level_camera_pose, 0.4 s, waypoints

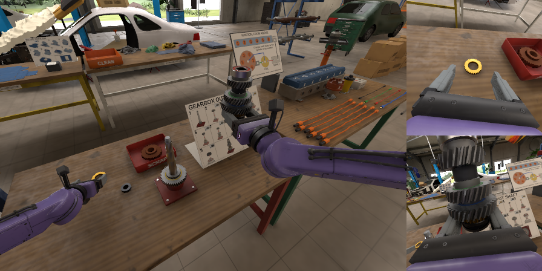R 96 262 453, -36 -2 93, 93 0 36, 58. L -440 558 421, -23 53 82, 96 0 28, 83. Base. Camera 618, 0 62 79, 100 0 0
R524566363464498593593500536058 L390640355477553582596500528083 B500500500

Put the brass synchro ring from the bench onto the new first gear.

R524564363464496593593500536043 L389642359477553582596500528080
